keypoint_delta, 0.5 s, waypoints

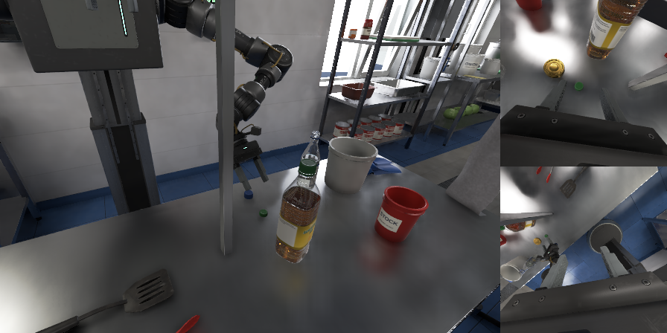R -252 -9 535, 0 100 0, -100 0 -1, 62. L 39 428 609, 46 71 -53, -75 -1 -66, 62. Camera 533, 2 52 85, 100 -5 0

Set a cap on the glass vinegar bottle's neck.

R500501499 L488514553471536539465536529
